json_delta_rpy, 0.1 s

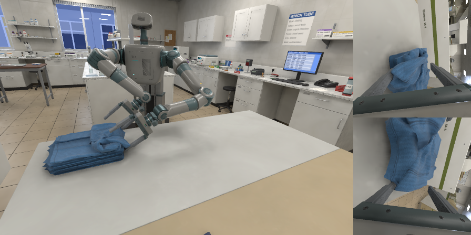R 559 -30 96, 46 -65 -60, 35 -49 80, 112. L 723 96 96, 52 -72 -47, 27 -38 88, 126. Base. Camera 1440 510 555, -91 -15 -38, -18 98 4

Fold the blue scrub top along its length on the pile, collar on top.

{"right": {"position": {"x": 0.8, "y": -0.7, "z": 3.1}}, "left": {"position": {"x": -0.5, "y": 0.2, "z": 4.3}}}
